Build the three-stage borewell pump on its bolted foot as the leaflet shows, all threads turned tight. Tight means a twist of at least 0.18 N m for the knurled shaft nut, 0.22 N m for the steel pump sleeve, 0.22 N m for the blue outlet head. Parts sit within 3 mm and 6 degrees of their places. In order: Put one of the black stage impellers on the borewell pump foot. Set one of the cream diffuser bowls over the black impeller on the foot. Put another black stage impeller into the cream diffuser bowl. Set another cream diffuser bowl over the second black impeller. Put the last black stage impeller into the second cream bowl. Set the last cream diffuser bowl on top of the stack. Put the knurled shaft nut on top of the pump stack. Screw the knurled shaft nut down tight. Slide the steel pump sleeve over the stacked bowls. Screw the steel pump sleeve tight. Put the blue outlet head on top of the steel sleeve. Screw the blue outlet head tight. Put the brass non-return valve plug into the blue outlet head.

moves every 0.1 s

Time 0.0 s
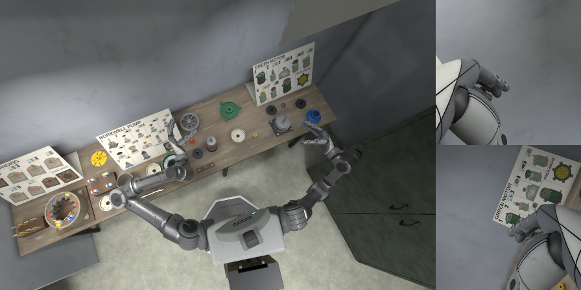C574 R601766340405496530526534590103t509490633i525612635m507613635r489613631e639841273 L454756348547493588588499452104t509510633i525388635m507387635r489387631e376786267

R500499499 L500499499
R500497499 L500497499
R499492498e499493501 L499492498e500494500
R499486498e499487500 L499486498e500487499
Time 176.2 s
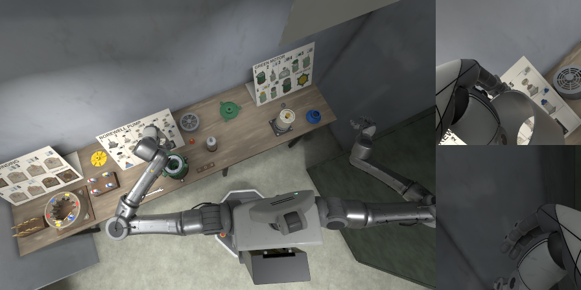C574 R679785362485564575598499520034t514526634i526576636m507576636r489543571e702730245 L422769336499600499521499402095t509507634i525394637m506397636r488398631e392752237

L552485528501502499500t499470503e496459545
L552490527501502499500t499470503e500468549
L553493526t499470503e505489557
L555495526501502499500t499470503
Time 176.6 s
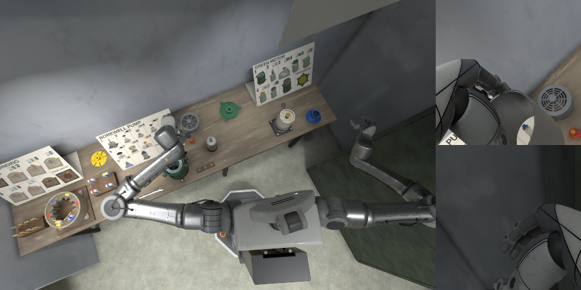C574 R679785362485564575598500520034t514526634i526576636m507576636r489543571e702730245 L444766347499600499520499402095t509507634i525394637m506397636r488398631e392740258

L557495527t499470503e517514572
L558497526501502499500t499470503e523517571
L559497524501502499500t499470503
L559496522501503500500t499470503
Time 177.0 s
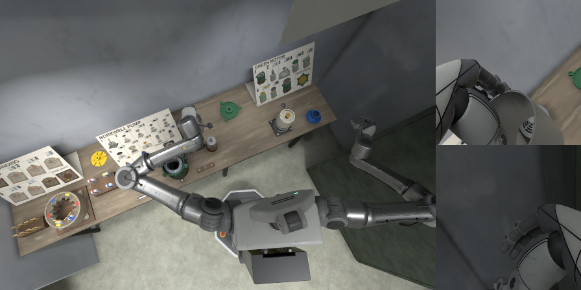C574 R679785362485564575598499520034t514526634i526576636m507576636r489543571e702730245 L467765358500600499518499402095t509507634i525394637m506397636r488398631e401747287

L560496521t499470503e537501562
L560496520500502500500t499470503e535484554
L559497518500502499500t499470503e536480548
L559497517501502499500t499470503e538479544
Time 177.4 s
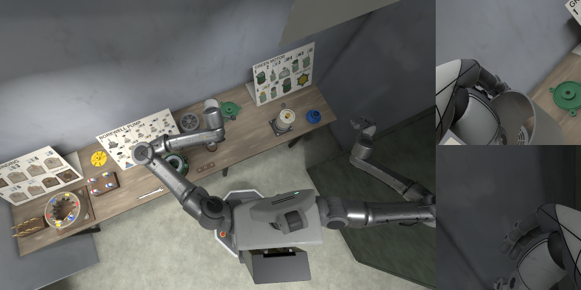C574 R679785362485564575598500520034t514526634i526576636m507576636r489543571e702730245 L492765367499600499515499401095t509507634i525394637m507397636r488398631e417743311

L560498516501502499500t499470503e542478542
L559497515501502499500t499470503e545479539
L559499514500502499500t499470503e547487535
L559502512500502499500t499470503e549487532
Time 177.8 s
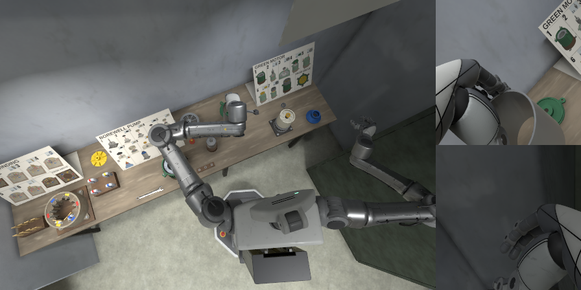C574 R679785362485564575598500520034t514526634i526576636m507576636r489543571e702730245 L518766374499600500512500401095t509507634i525394637m507397636r488398631e436736327

L559503511t499470503e550486528
L559505510501502499500t499470503e552494525
L559506509t499470503e554500522
L559509508501502499500t499470503e556506518
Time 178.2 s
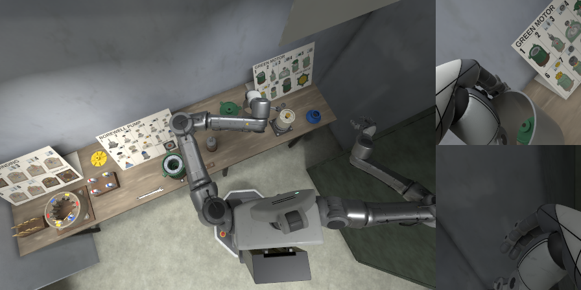C574 R679785362485564575598500520034t514526634i526576636m507576636r489543571e702730245 L543769378499600500510500400095t509507634i525394637m507397636r488398631e458732338

L559510507501502499500t499470503e556506514
L559512506500502499500t499470503e556507510
L559513505t499470503e558506507
L559514505501502499500t499470503e557506503
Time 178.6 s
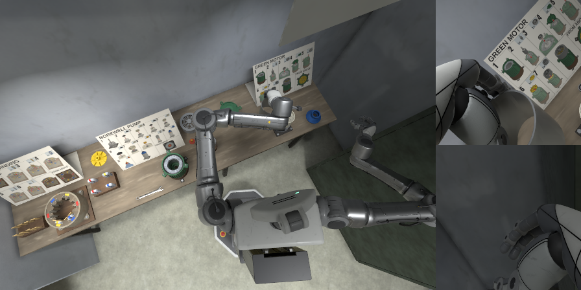C574 R679785362485564575598500520034t514526634i526576636m507576636r489543571e702730245 L568775381499600499508499400095t509507634i525394637m507397636r488398631e482735342

L558514504501502499500t499470503e556507499
L555513504t499470503e555505496
L551512504500501499500t499470503
L539509503t499470503
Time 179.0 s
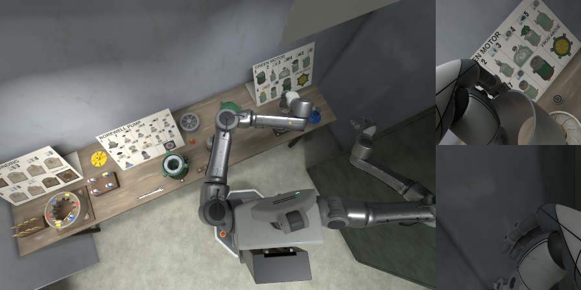C574 R679785362485564575598500520034t514526634i526576636m507576636r489543571e702730245 L592782383498600499506499400095t509507634i525394637m507397636r488398631e505736340

L527504502501501498500t499470503
L512501500t499470503
Lt499470503
Lt499470503
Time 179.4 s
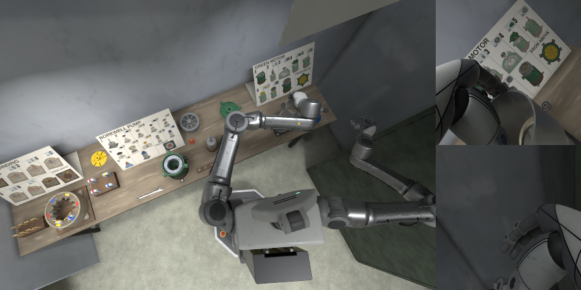C574 R679785362484564575598500520034t514526634i526576636m507576636r489543571e702730245 L600784384499600500505500400095t509507634i525394637m507397636r488398631e513738339

Lt499470503
L499497499t499470503
Lt499470503
L499498499500500501500t499470503
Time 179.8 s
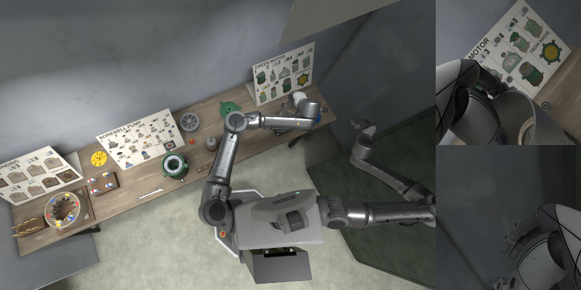C574 R679785362484564575598500520034t514526634i526576636m507576636r489543571e702730245 L600784384500600500505500400095t509507634i525394637m506397636r488398631e512738339

L498501499501500503500t499470503
L497503499501500504500t499470503
L498505499t498470503
L499506499t498470503
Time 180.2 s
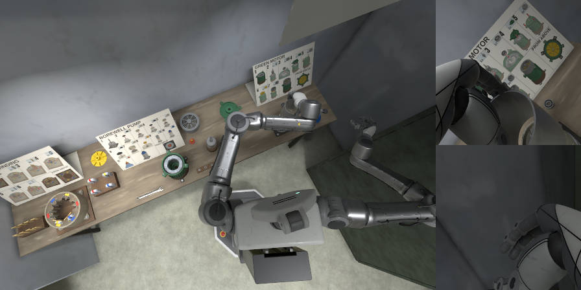C574 R679785362484564575598500520034t514526634i526576636m507576636r489543571e702730245 L600787384496600501505501400095t509507634i525394637m506397636r488398631e514738338

L499507498t498470503
L498507498t498470503
L498506498t498470503
L499505498t498470503
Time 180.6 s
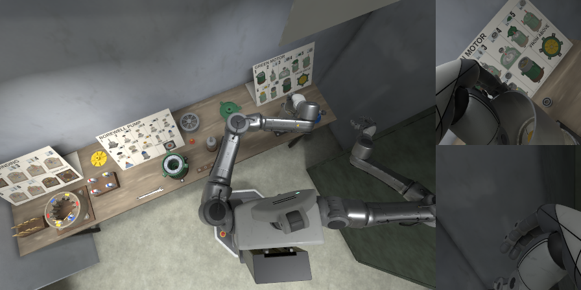C574 R679785362484564575598500520034t514526634i526576636m507576636r489543571e702730245 L599791384496600501505501400095t509507634i525394637m506397636r488398631e514741338

Lt498470503
Lt498470503
Lt498470503
Lt498470503
Lt498470503
L498496498t498470503
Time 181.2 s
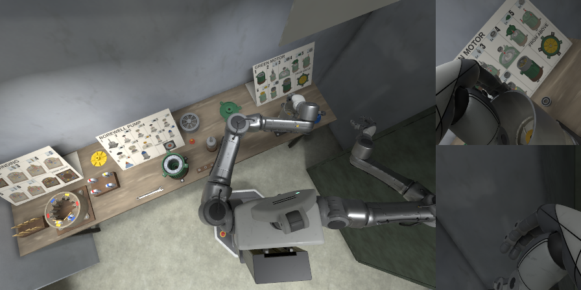C574 R679785362484564575598500520034t514526634i526576636m507576636r489543571e702730245 L600792384496600501505501400095t509507634i525394637m506397636r488398631e514742338

L497496498t498470503
L496496498t498470503
Lt498470503
Lt498470503
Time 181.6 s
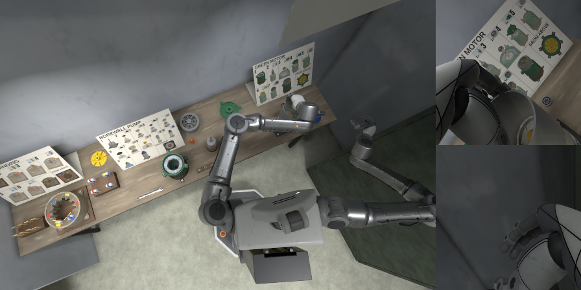C574 R679785362484564575598500521034t514526634i526576636m507576636r489543571e702730245 L599792384496600501505501400095t509507634i525394637m506397636r488398631e513742338

Lt498470503
L499497498t498470503
L499503498t498470503m501510500e504500499
L499513498t498470503e503506498
L499521498t498470503e503513497
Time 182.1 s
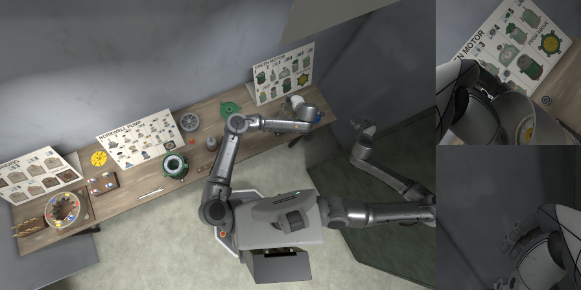C574 R679785362484564575598500520034t514526634i526576636m507576636r489543571e702730245 L599795384496600501505501400095t509507634i525394637m507397636r488398631e513743338

L499526498t498470503e503516496
L499527498t498470503m500510499e504516496
L499527498t498470503e505515496
L498522498t498470503e503515496
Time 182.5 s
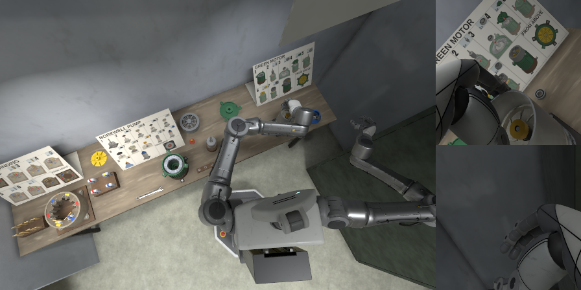C574 R679785362484564575598500520034t514526634i526576636m507576636r489543571e702730245 L599807384496600501505501400095t509507634i525394637m507397636r488398631e514750337

L498516499t498470503e504510497
L499510498t498470503e504507497
L499506498t498470503e505504498
L499503498t498470503e503503498
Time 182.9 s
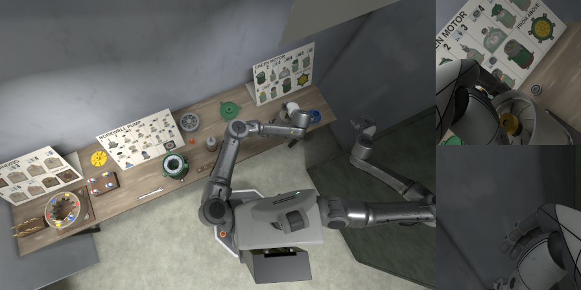C574 R679785362484564575598500520034t514526634i526576636m507576636r489543571e702730245 L599814384496600501505501400095t509507634i526394637m507397636r488398631e515753336

Lt498470503e503500499
Lt498470503
Lt499470503
Lt499470503
Rt499496501i500506500m499502500 Lt499470503
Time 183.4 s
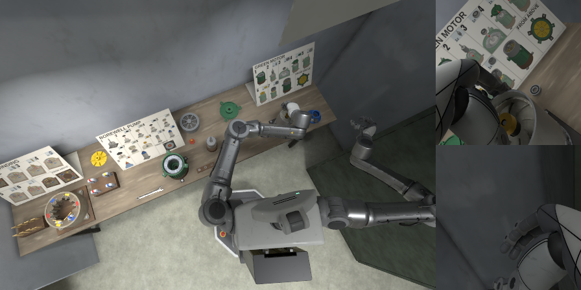C574 R679785362484564575598500520034t514526634i526576636m507576636r489543571e702730245 L599814384496600501505502400095t509507634i526394637m507397636r488398631e515753336

Rt496479502i500524498m500516499r499501508 Lt499470503
Rt493457496i500544491m500540493r498515534 Lt499470503
Rt493445483i499556479m500553484r496558549 Lt499470503
Rt495456480i498540481m499550478r499594529 Lt499470503
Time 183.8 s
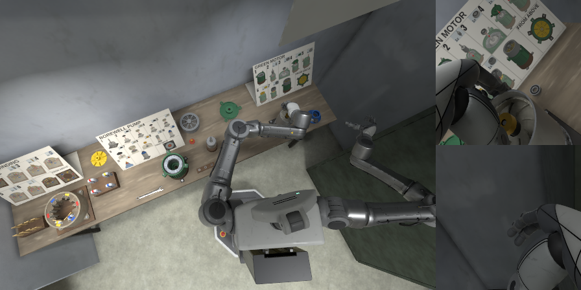C574 R679785362484564575598500521103t508486631i526618628m507612630r487558606e702730245 L599814384496600501505502400095t509507634i526394637m507397636r488398631e515753336

Rt497475484m499530482r501579506 Lt499470503
Rt499488490i500509493r503543489 Lt499470503
Rr502515491 Lt499470503
Rt500499498r501508495 Lt499470503
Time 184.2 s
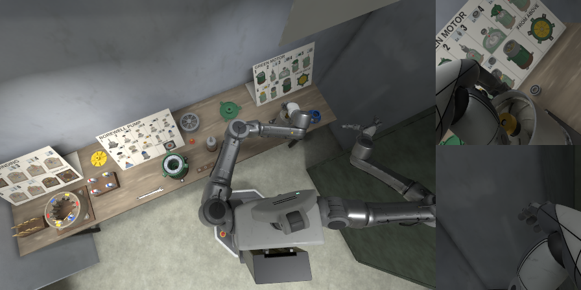C574 R679785362484564575598500520103t506461615i525642613m506642612r489638612e702730245 L599814384496600501505502400095t509507634i526394637m507397636r488398631e515753336

Lt499470503
Ri500500499e502516495 Lt500470503
Re501537491 Lt500470503
Re499552490 Lt500470503
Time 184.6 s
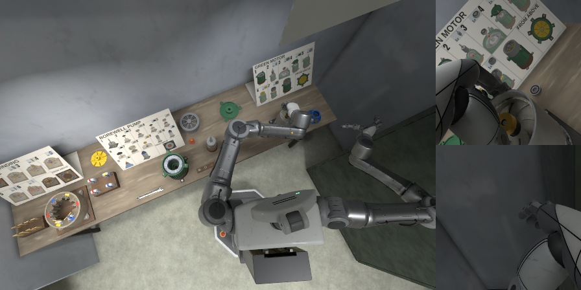C574 R679785362484564575598500521103t506461615i525642612m506642612r489643608e702736243 L599814384496600501505502400095t509507634i526394637m507397636r488398631e515753336

Re496556490 Lt500470503m499510500
Re492559493 Lt500471503
Re489559494 Lt500470503
Re485559498 Lt500471503m500510500
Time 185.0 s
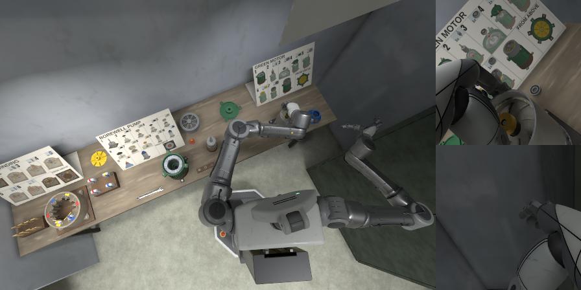C574 R679785362484564575598500521103t506461615i525642612m506642612r489643608e699760239 L599814384496600502505502400095t509507634i526394637m507397636r488398631e515753336

R499498499e481558501 Lt500471503
Re477558504 Lt500471503
Rt500501500i500499501m500499501r500499501e475554507 L497501499t500475503i498510502m500508500
R495499498500496500500t500504503i500496505m500496505r500496504e483533502 Lt500490502i499504501m500503500
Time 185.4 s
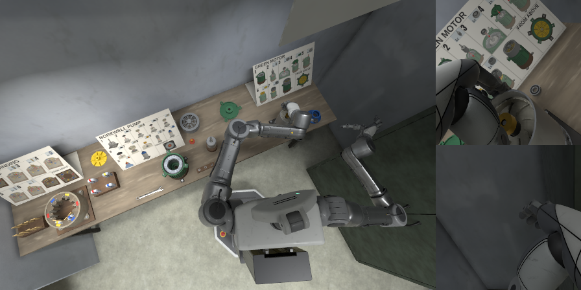C574 R680785362484564575598500521103t506462615i525642612m506642612r489643609e690782240 L599814384496600502505502400095t509507634i526394637m507397636r488398631e515753336

R492500497499489499500t501507506i500492508m500492508r500492508e496506492 L497501499t500501500i500499500m500499500
R489500496497480498500t501509509i500490510m500490510r500490510 L497501499r500499500
R485500495496473498500t501512508i500489509m500489509r500489510 Lt500500499i500498499m500499500r500498500
R482501495495469497500t501511506i500489509m500489509r500489509 Li500498499m500499500
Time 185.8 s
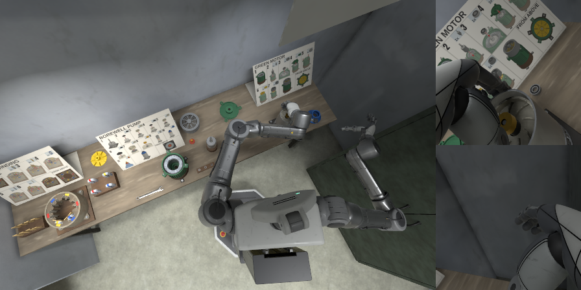C574 R675786361467568566589499545103t507471624i525632622m506632623r489632619e691779234 L599814384496600501505501400100t509510633i526392636m507395636r488397631e515753336

R480501495495467496500t501511504i500488508m500489508r500489508 L497500499t500501498i500496498m500498500r500497500
R479501494496465496500t501507503i500494504m500494504r500494504e519439492 L497492499t499506496i499489495m500494500r500494500
R479500494496465496500i500494503m500494503r500495503e519427501 L497481498t499508496i499485494m500490499r500492500
R478500494496465495500e516418514 L492473496500500499500t499506498i499488493m500490497r500489498
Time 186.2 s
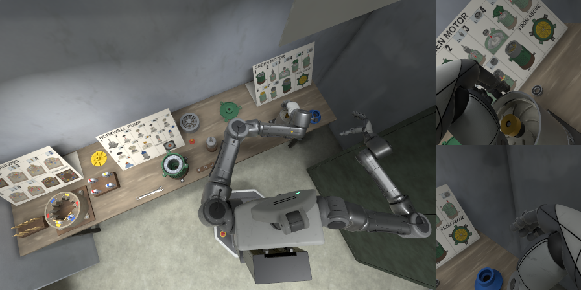C574 R665787358445574539558499582103t508483630i525622629m506622630r489622626e699756230 L599811384496600501505501400104t508514630i525387635m507389636r488391631e514752336

R478501495497465494500t498495498i500496502m500496502 L485472494t500501500i500495497r500491497
R478501496498466494500t499493497i500501499m500500501e504430534 L470471491500499498500t500499501i500501499
R478502497499468494500t500500499i500500501e500463536 L458471487499499497500
R476500497499467494500t500501499i500501500e500492534 L449469485499499496500t500499501
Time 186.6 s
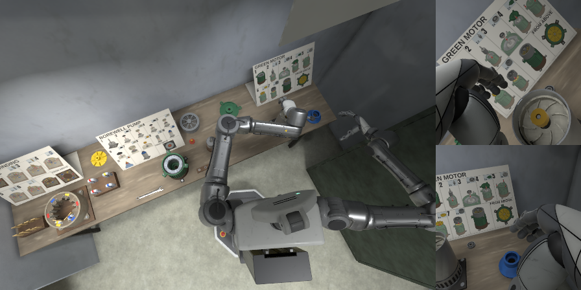C574 R657789356440580508513499599103t507478627i525620630m506620632r489621627e701730241 L588799381499600502506502400104t508515630i525382632m507383633r488382629e500747340

R475499495500466494500t501504501e500509535 L446467483499499496500
R474499494501464494500t500503501i500497501m500499500e500521535 L444467482499498496500e441488500
R475501493501465494500t500514505i499491503m500495501e498529536 L444469482499498496500e442489496
R475500495502465494500t500501501i500501500m500500499 L444469483499498496500e442489492
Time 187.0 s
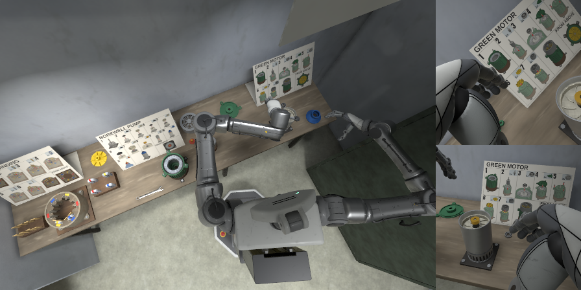C574 R647790353450585482464499593103t508484629i525617632m506619632r489621627e702737254 L566786375507600502508502400104t508515630i525383632m507383633r488382628e475743341

R475502497503465494500t500499500i500503499m500501499 L442472483499499496500e442490488
R475501499503465494500 L441473484499498496500
R475501500504465495500m500501500 L440474483499498495500
R477501502505466496500 L440476483499498495500
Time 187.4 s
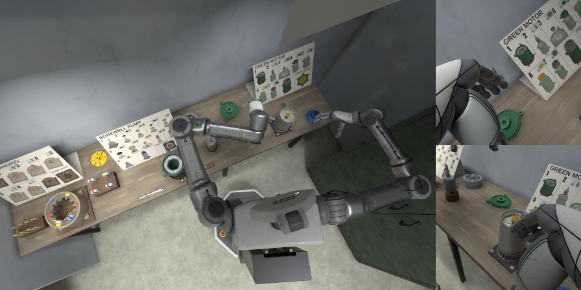C574 R638791353471589466423499564103t508483629i525619631m506620631r489621627e698750271 L543775368514599502510501401104t508515630i525383632m507383633r488382628e450740334

R477502503505466496500 L439477483499498494500
R478502505505466497500 L439478483500498494500e438489460
R478502507505466497500e475512549 L439479483500498493500e438488452
R481501507505470498500e477505542 L446482485500499494500e447489453
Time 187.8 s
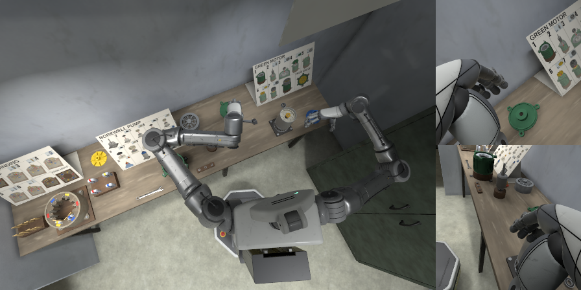C574 R630793355492593464402500520103t508483629i525620631m506620631r489621627e690759291 L519766362523597503513500401104t508515630i525383632m507383633r488382628e424736318

R485499506504477499500 L457486489500499495500
R489502504503481500500 L466490490500499497500
R491501505503483500500 L471489491500499497500e479519473
R491501506503483500500 L472489492501499497500e496564487
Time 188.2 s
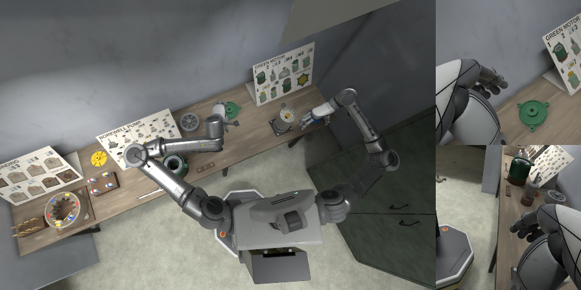C574 R625794358504595468401500489103t508483629i525620631m506620631r489621627e683760302 L503760359529596505514501401104t508515630i525383632m507383633r488382628e410736303

R490500507503483500500e484499522 L470491492500499496500e514593497
R490500507503483501500e487492521 L467492493500499496500e525589499
R491501506503484501500e488488519 L467493492500498497500e523566498
R489501507504479501500e484484524 L460490488500498496500e510544487
